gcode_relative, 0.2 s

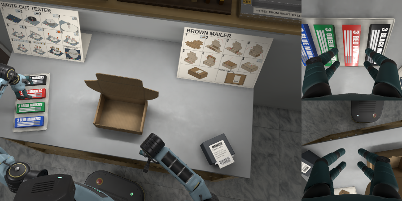R 347 -210 1016, 3 0 -100, -1 100 0, 28, tips 19 -22 131, 19 22 131, -19 22 131, -19 -22 131. L 447 528 895, 1 0 -100, 91 41 1, 61, tips 18 38 131, 19 -39 131, -19 -39 131, -19 39 131. Base. Camera 194 -275 2165, 31 13 -94, 34 -94 -2

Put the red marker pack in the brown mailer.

T1 G91 G1 X0.0 Y0.0 Z0.0 A0.0 B0.0 C0.0 S28.1
T2 G91 G1 X-0.8 Y-0.7 Z-25.4 A0.0 B0.0 C0.0 S52.7
T2 M100 (thumb) 0.0 -3.4 0.0
T2 M100 (index) 0.0 2.8 0.0
T2 M100 (middle) 0.0 2.8 0.0
T2 M100 (ring) 0.0 -2.3 0.0
